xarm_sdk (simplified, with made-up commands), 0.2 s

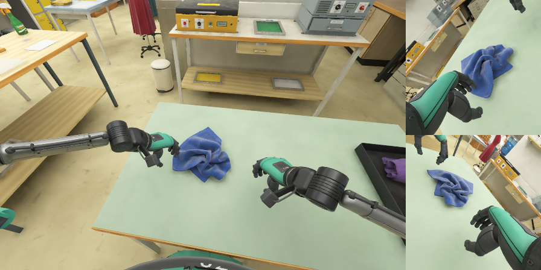R 364 -132 887, 4 2 -100, 91 42 5, 40, tips 15 20 124, 21 74 125, 4 75 125, -13 75 122, -28 77 109. L 417 192 868, -2 1 -100, -82 57 2, 48, tips 14 -15 124, 22 -78 126, 3 -78 126, -13 -78 121, -28 -80 109. Base. Head 9 46. Camera 100 12 1382, 65 10 -75, 15 -99 -1
right.set_servo_cartesian([363.9, -131.9, 886.6, 177.3, -0.2, 115.1])
right.set_gripper_position(352)
right.move_thumb(14.9, 19.6, 124.1)
right.move_index(20.9, 74.2, 125.1)
right.move_middle(3.9, 74.6, 125.3)
right.move_ring(-12.7, 74.8, 121.8)
right.move_little(-27.5, 77.2, 109.5)
left.set_servo_cartesian([416.5, 191.7, 868.0, 178.8, -0.1, -124.5])
left.set_gripper_position(421)
left.move_thumb(14.0, -15.3, 124.1)
left.move_index(21.7, -77.9, 125.7)
left.move_middle(3.4, -77.7, 125.6)
left.move_ring(-12.8, -77.6, 121.5)
left.move_little(-27.7, -79.6, 109.4)
base.move(0.0, 0.0, 0.0)
head.move(8.6, 45.9)

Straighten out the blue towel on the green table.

right.set_servo_cartesian([364.1, -132.0, 886.8, 177.3, -0.2, 115.1])
right.set_gripper_position(353)
right.move_thumb(15.3, 19.9, 123.9)
right.move_index(20.8, 74.0, 125.1)
right.move_middle(3.8, 74.5, 124.9)
right.move_ring(-12.8, 74.6, 121.8)
right.move_little(-27.6, 77.1, 109.5)
left.set_servo_cartesian([419.2, 175.0, 846.7, 178.8, 0.0, -124.4])
left.set_gripper_position(413)
left.move_thumb(14.2, -15.4, 124.2)
left.move_index(20.8, -76.9, 125.7)
left.move_middle(4.4, -77.7, 125.6)
left.move_ring(-12.8, -77.7, 121.4)
left.move_little(-27.7, -79.8, 109.4)
base.move(0.3, 0.1, 0.0)
